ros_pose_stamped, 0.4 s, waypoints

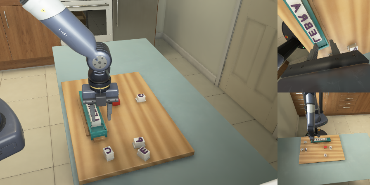R 386 -193 90, 0 0 -100, 84 -54 0, 41. Base. Camera 25 -729 623, 59 59 -56, 73 -68 5
pose: {position: {x: 0.3857, y: -0.1932, z: 0.0902}, orientation: {x: -0.876, y: -0.482, z: 0.001, w: 0.001}}
gripper: {position: 0.0409}
base: {forward: 0.0000, left: 0.0000, turn_left: 0.000}

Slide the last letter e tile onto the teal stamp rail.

pose: {position: {x: 0.4042, y: -0.2912, z: 0.0906}, orientation: {x: -0.973, y: -0.230, z: 0.003, w: 0.001}}
